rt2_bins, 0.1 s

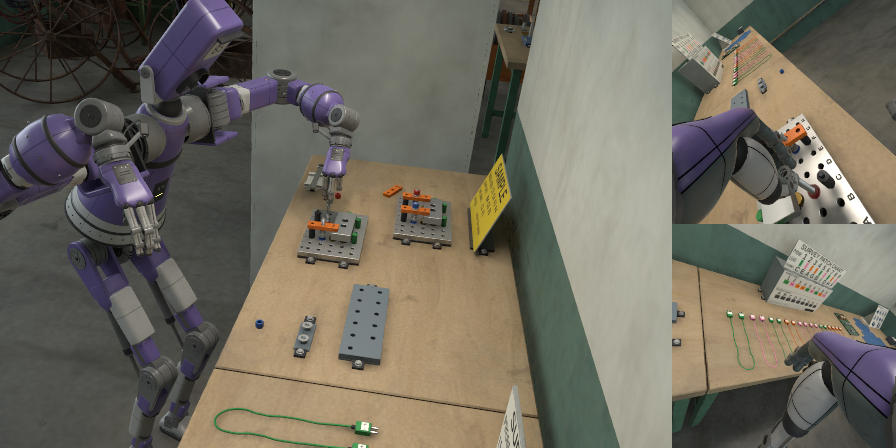R 375 -406 318, 0 0 -100, 92 -38 0, 96, tips 15 -12 123, 21 106 124, 4 106 125, -13 107 122. L 393 311 117, 0 0 -100, -36 93 0, 11, tips 15 -32 124, 24 -56 125, 6 -60 125, -10 -44 55. Base. Camera 1177 -1189 954, -39 78 -48, 87 48 7

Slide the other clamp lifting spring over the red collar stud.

0 128 128 128 128 128 128 0 128 128 128 128 128 128 128 128 128 128 128 128 128 128 125 128 128 128 255 128 128 128 128 128 128 128 128 128 128 128 128 128 128 128
